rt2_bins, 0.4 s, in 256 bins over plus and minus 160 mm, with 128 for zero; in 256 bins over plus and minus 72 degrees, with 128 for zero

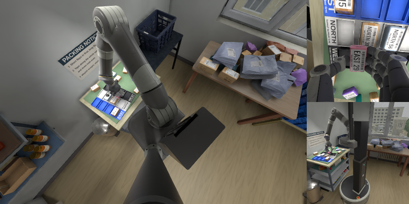R 525 88 105, 0 0 -100, 91 42 0, 42, tips 0 -34 176, 30 32 178, 0 31 178, -30 32 178. Base. Camera -18 120 984, 27 -24 -93, -66 -75 0

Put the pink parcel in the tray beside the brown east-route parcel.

0 114 198 127 128 128 126 209 128 128 128 128 128 128 128 128 128 128 128 128 128 128 128
